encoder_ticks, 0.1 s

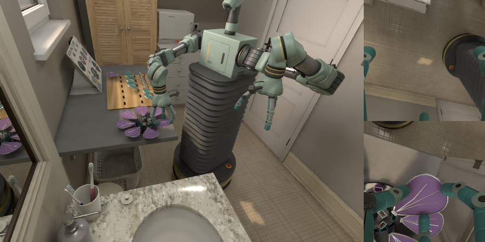R joints 77 -5 -71 60 -141 114 148, 540 112 85, -7 17 -98, 55 83 10, 52, tips 0 -32 146, 31 17 146, -30 17 146. L joints 115 79 -88 104 -141 151 -100, 373 477 275, 0 0 -100, 40 -91 0, 142, tips 0 82 147, 71 -41 147, -71 -41 147. Torso joints 348. Base. Camera 1003 750 645, -55 -60 -58, -78 62 9
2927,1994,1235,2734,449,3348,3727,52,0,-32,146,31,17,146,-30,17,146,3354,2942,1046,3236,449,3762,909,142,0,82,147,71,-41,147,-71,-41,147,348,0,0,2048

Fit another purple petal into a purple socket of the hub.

2918,1994,1234,2731,446,3340,3731,38,0,-24,143,17,9,142,-16,10,142,3354,2941,1046,3236,449,3763,909,142,0,82,147,71,-41,147,-71,-41,147,348,0,0,2048
